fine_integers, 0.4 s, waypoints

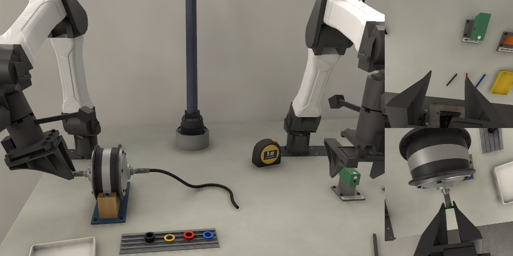R 319 -265 79, -2 29 -96, 100 7 0, 19. L 397 296 111, -1 -3 -100, 2 100 -3, 75. Camera 1006 -24 438, -93 2 -36, 3 100 0
31930,-26487,7905,-19866,-21247,-2927,1924,39657,29616,11061,-345,-31360,467,7500

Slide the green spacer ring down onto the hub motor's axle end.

31927,-26441,7885,-18779,-20169,-4724,1750,39661,29610,11062,-350,-31361,466,7500
